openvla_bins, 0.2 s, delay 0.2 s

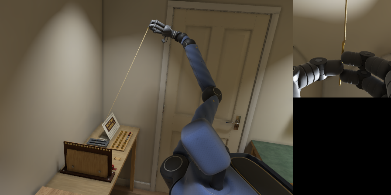R 21 -533 1590, -92 -38 3, 1 -11 -99, 0, tips 0 -9 158, 15 7 160, -15 7 160. Base. Camera 1073, 7 -94 -33

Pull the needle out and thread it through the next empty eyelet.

146 109 120 133 123 131 0 128 128 128 128 128 128 128 128 128 128 128 128
